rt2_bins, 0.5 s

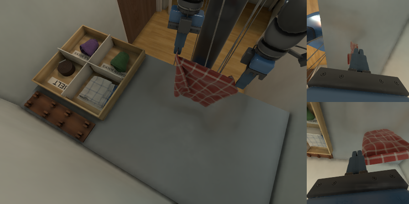R 317 -52 311, 32 2 -95, -32 94 -9, 2. L 316 185 274, 24 0 -97, 97 0 24, 1. Base. Camera 664 74 731, -30 -22 -93, -50 86 -4

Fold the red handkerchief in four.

0 128 128 128 145 136 60 255 128 128 128 128 128 128 255 128 128 128
